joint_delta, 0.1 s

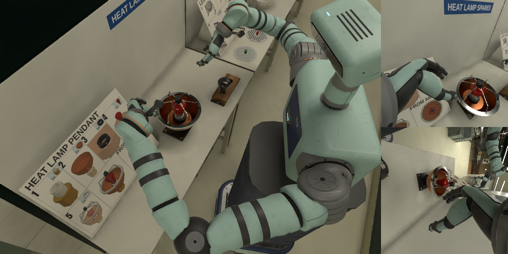R joints 4 69 21 131 -117 87 94, 394 -330 238, 62 -17 -77, 12 99 -12, 66, tips 12 0 105, 18 79 106, 4 79 106. L joints 77 46 -51 88 -97 64 -162, 525 -2 288, -35 -57 -74, -86 51 1, 45, tips 12 -10 105, 18 -68 105, 3 -68 105. Torso joints 296. Base. Camera 320 475 935, 8 -55 -83, -99 -16 0

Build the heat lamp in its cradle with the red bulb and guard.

done
